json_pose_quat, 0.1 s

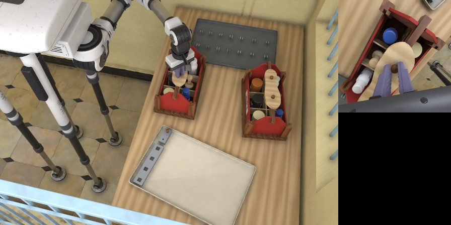R 572 108 185, 2 -1 -100, -70 -71 -1, 14. Base. Camera 725 -746 1279, -12 51 -85, 97 23 0
{"arm": {"position": [0.572, 0.108, 0.185], "rotation": [0.001, -0.926, 0.378, -0.009], "gripper": 0.014}, "base": [0.000, 0.000, 0.000]}

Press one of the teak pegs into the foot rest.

{"arm": {"rotation": [0.001, -0.926, 0.377, -0.009], "gripper": 0.029}}
